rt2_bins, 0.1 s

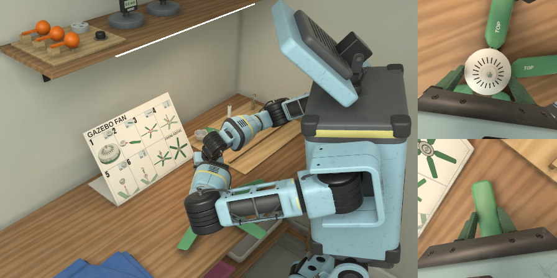R 504 -185 29, 31 -24 -92, -86 -49 -16, 44. L 415 -28 36, 16 -29 -94, -87 -50 0, 97. Base. Camera 81 1058 1098, 25 -79 -57, -95 -31 0

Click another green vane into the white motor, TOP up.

0 126 132 128 128 128 128 176 128 128 128 128 128 128 52 128 128 128
